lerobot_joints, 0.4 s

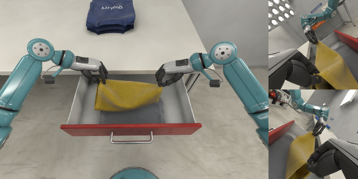R joints 45 33 -28 101 84 -76 -41, 500 -116 816, -3 27 -96, 22 94 26, 0, tips 16 42 123, 22 55 125, 4 53 124. L joints 46 33 -26 97 85 -78 -43, 513 134 816, -3 -27 -96, -24 94 -26, 0, tips 15 -36 126, 21 -53 126, 3 -50 126. Torso joints 199. Base. Head 0 56. Camera 187 0 1239, 56 0 -83, 0 -100 0
{"right_j1.pos": 45.4, "right_j2.pos": 33.2, "right_j3.pos": -28.5, "right_j4.pos": 100.6, "right_j5.pos": 84.0, "right_j6.pos": -76.0, "right_j7.pos": -41.0, "right_grip.pos": 0, "right_thumb_x.pos": 16.3, "right_thumb_y.pos": 42.1, "right_thumb_z.pos": 123.0, "right_index_x.pos": 21.5, "right_index_y.pos": 54.8, "right_index_z.pos": 124.9, "right_middle_x.pos": 4.2, "right_middle_y.pos": 53.2, "right_middle_z.pos": 124.1, "left_j1.pos": 45.7, "left_j2.pos": 33.0, "left_j3.pos": -25.8, "left_j4.pos": 97.4, "left_j5.pos": 84.6, "left_j6.pos": -78.0, "left_j7.pos": -43.2, "left_grip.pos": 0, "left_thumb_x.pos": 15.5, "left_thumb_y.pos": -36.2, "left_thumb_z.pos": 125.6, "left_index_x.pos": 21.2, "left_index_y.pos": -52.6, "left_index_z.pos": 126.1, "left_middle_x.pos": 2.8, "left_middle_y.pos": -49.6, "left_middle_z.pos": 126.5, "t1.pos": 199.1, "forward.pos": 0.0, "left.pos": 0.0, "turn_left.pos": 0.0, "pan.pos": 0.1, "tilt.pos": 56.1}

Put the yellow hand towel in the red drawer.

{"right_j1.pos": 42.7, "right_j2.pos": 32.6, "right_j3.pos": -28.7, "right_j4.pos": 98.0, "right_j5.pos": 84.7, "right_j6.pos": -74.6, "right_j7.pos": -44.1, "right_grip.pos": 0, "right_thumb_x.pos": 16.7, "right_thumb_y.pos": 53.2, "right_thumb_z.pos": 118.9, "right_index_x.pos": 20.5, "right_index_y.pos": 45.2, "right_index_z.pos": 121.1, "right_middle_x.pos": 4.4, "right_middle_y.pos": 50.2, "right_middle_z.pos": 122.6, "left_j1.pos": 42.6, "left_j2.pos": 32.2, "left_j3.pos": -25.7, "left_j4.pos": 94.9, "left_j5.pos": 85.3, "left_j6.pos": -76.1, "left_j7.pos": -46.7, "left_grip.pos": 0, "left_thumb_x.pos": 17.3, "left_thumb_y.pos": -57.3, "left_thumb_z.pos": 118.2, "left_index_x.pos": 19.9, "left_index_y.pos": -40.0, "left_index_z.pos": 121.1, "left_middle_x.pos": 4.2, "left_middle_y.pos": -42.6, "left_middle_z.pos": 122.7, "t1.pos": 199.1, "forward.pos": 0.1, "left.pos": 0.1, "turn_left.pos": 0.0, "pan.pos": 0.1, "tilt.pos": 55.9}
